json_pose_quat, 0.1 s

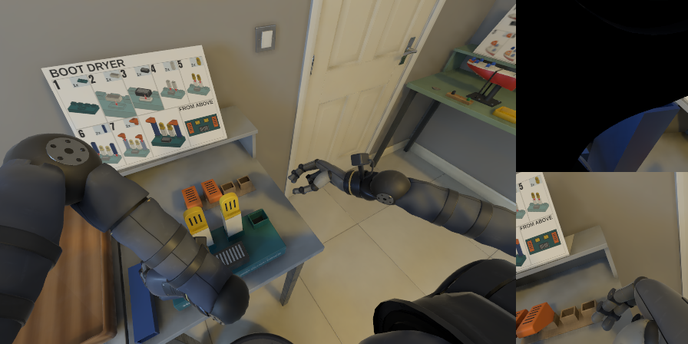R 452 -249 191, 22 78 -58, 96 -28 0, 28, tips 15 25 125, 24 68 126, 6 68 125, -10 40 66, -22 39 60. L 397 109 144, 85 7 -51, 8 -100 0, 39, tips 18 -17 126, 21 -71 125, 4 -71 125, -10 -40 66, -22 -39 60. Base. Camera 126 -27 640, 65 -22 -73, -33 -94 0
{"right": {"position": [0.452, -0.249, 0.191], "rotation": [0.277, -0.711, -0.533, -0.366], "gripper": 0.028, "thumb": [0.015, 0.025, 0.125], "index": [0.024, 0.068, 0.126], "middle": [0.006, 0.068, 0.125], "ring": [-0.010, 0.040, 0.066], "little": [-0.022, 0.039, 0.060]}, "left": {"position": [0.397, 0.109, 0.144], "rotation": [0.019, -0.869, -0.038, -0.492], "gripper": 0.039, "thumb": [0.018, -0.017, 0.126], "index": [0.021, -0.071, 0.125], "middle": [0.004, -0.071, 0.125], "ring": [-0.010, -0.040, 0.066], "little": [-0.022, -0.039, 0.060]}, "base": [0.000, 0.000, 0.000]}

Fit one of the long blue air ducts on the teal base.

{"right": {"index": [0.023, 0.068, 0.126], "middle": [0.006, 0.067, 0.125], "ring": [-0.010, 0.040, 0.067], "little": [-0.021, 0.039, 0.059]}, "left": {"position": [0.403, 0.110, 0.141], "rotation": [0.016, -0.889, -0.040, -0.457], "gripper": 0.024, "thumb": [0.018, -0.033, 0.124], "index": [0.020, -0.063, 0.123], "middle": [0.005, -0.063, 0.122], "little": [-0.021, -0.039, 0.060]}}
